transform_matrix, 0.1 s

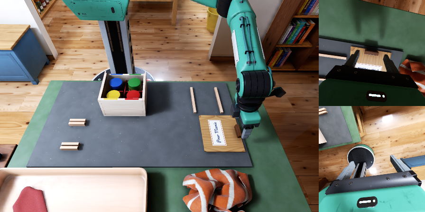R 405 -304 360, 0 0 -100, 0 -100 0, 110. L 688 603 65, 0 20 -98, 100 2 0, 74. Camera 1045 309 624, -61 0 -79, -2 100 1
right matrix: 1.000 0.000 -0.003 0.405 0.000 -1.000 -0.001 -0.304 -0.003 0.001 -1.000 0.360; gripper: 0.110
left matrix: -0.023 1.000 0.000 0.688 0.979 0.022 0.203 0.603 0.203 0.004 -0.979 0.065; gripper: 0.074

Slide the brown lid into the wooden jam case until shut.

right matrix: 1.000 0.000 -0.002 0.405 0.000 -1.000 0.000 -0.304 -0.002 0.000 -1.000 0.360
left matrix: -0.023 1.000 0.000 0.688 0.979 0.023 0.203 0.603 0.203 0.005 -0.979 0.063
